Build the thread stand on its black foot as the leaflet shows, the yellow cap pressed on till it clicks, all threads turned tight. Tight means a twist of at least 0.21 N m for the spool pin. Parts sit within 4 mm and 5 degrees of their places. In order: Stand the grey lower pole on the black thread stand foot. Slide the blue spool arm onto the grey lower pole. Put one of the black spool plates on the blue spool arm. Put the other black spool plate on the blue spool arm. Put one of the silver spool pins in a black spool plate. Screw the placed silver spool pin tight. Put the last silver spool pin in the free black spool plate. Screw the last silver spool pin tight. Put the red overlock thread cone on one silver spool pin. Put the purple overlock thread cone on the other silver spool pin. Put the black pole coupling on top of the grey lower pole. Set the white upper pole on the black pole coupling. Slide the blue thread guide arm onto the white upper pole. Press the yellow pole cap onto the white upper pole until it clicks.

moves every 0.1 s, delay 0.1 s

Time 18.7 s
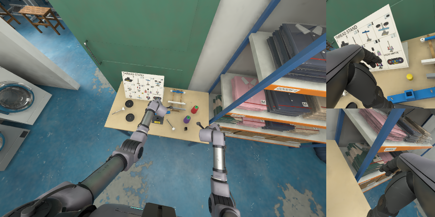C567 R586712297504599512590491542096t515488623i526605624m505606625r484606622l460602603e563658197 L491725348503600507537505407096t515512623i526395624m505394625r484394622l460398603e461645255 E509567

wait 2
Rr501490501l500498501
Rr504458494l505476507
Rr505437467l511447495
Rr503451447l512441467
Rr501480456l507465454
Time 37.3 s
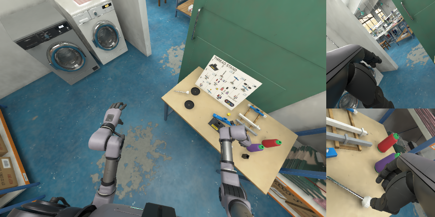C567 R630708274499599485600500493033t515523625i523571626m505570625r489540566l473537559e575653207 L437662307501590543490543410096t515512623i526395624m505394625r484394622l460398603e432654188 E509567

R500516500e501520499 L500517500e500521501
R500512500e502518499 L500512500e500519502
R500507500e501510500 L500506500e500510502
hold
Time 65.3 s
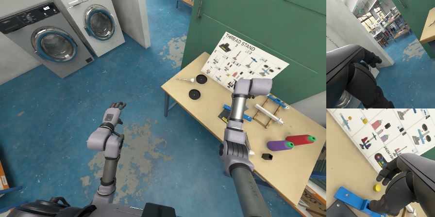C567 R624659331508597478558513580043t515518625i523576626m505576625r489540566l473538559e575633252 L437661307501590543490543410096t515512623i526395624m505394625r484394622l460398603e432655189 E509567

R512509496509500513500i500501500
R511510494509500513500t500498500i500501500m500502500
R511510493509500513500t500499500m500501500
R511510492509500513500t500499500i500502500m500502500
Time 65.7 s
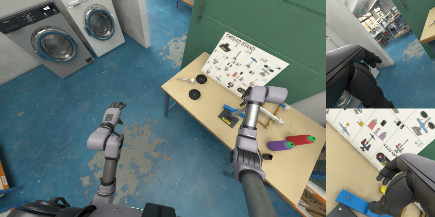C567 R628663330488599491555514582046t515516625i523577626m505577625r489540566l473538559e586634244 L437661307501590543490543410096t515512623i526395624m505394625r484394622l460398603e432655189 E509567

R511509491510500513500t500499500i500501500m500501500
R510507489510501513500t500498500i500502500m500501500
R510506487509501513500i500501500
R511504486509501513500i500501500m500501500
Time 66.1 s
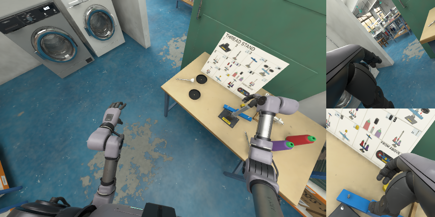C567 R632667326469595505553513584049t515515625i523579626m505579625r489540566l473538559e596635233 L437661307501590543490543410096t515512623i526395624m505394625r484394622l460398603e432655189 E509567

R510502486510501513500t500499500i500501500
R510503484510501513500t500498500i500502500m500502500
R508505484509501512500t500499500i500501500
R503511491505501508500t500499500i500501500
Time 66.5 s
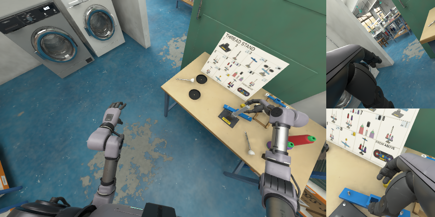C567 R636668320452586518551511585052t515513625i524580626m505580625r489540566l473538559e607632219 L437661307501590543490543410096t515512623i526395624m505394625r484394622l460398603e432655189 E509567

R498517499502501503500m500501500
R496513502
hold
R501501499
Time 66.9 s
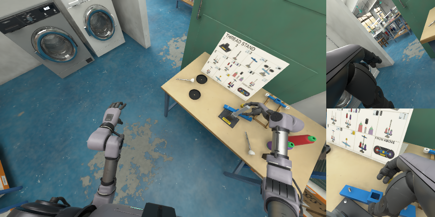C566 R635673319448582522552510585053t515513625i524581626m505581625r489540566l473538559e608633215 L437660307501590543490543410096t515512623i526395624m505394625r484394622l460398603e432655189 E509567

hold
hold
hold
hold
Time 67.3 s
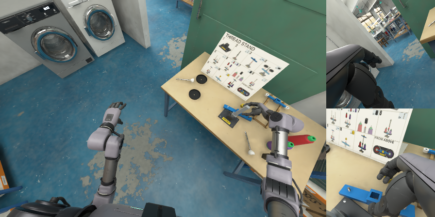C567 R635673319448583522552510585053t515513625i524581626m505581625r489540566l473538559e608633215 L437661307501590543490543410096t515512623i526395624m505394625r484394622l460398603e432655189 E509567

R497509501
R495517503t500502500i500498500m500498500
R494518503t500504500
R496514502t501510499i500495499m500496499r500500498l500500499
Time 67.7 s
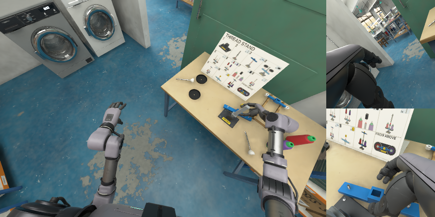C567 R634678320448582522552510585051t515514625i523580626m505580625r489540566l473538559e606634217 L437661307501590543490543410096t515512623i526395624m505394625r484394622l460398603e432655189 E509567

R497513501t500502500i500497500m500498500r500500501l500500501
R498511501t500505499i500497500m500497500r500500501l500499500
R498507501t500497500i500500501m500499500r500500501l500500501
Ri500501500
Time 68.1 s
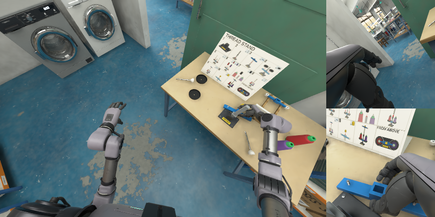C567 R632683320448583522552510585041t515520624i523576625m505577625r489540566l473537559e604636218 L437661307501590543490543410096t515512623i526395624m505394625r484394622l460398603e432655189 E509567

hold
Rt500501500i500497499m500499500
Rt500506500i499493500m500495500
Rt500509500i499490500m500492500
Rt500511500i499490500m500490500
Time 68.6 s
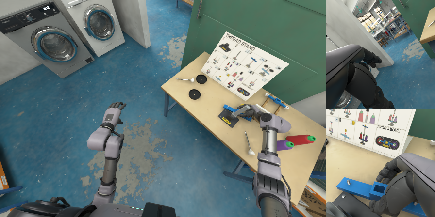C567 R632683320448583522552510585040t515519624i523573625m505575625r489540566l473538560e603636218 L437661307501590543490543410096t515512623i526395624m505394625r484394622l460398603e432655189 E509567

Rt500510500i500495500m500490500
Rt500503499m500499500l500500499
Rt501514495i499492497m500496497r500500497l500500498
Rt502526490i499486495m500491495l500500497
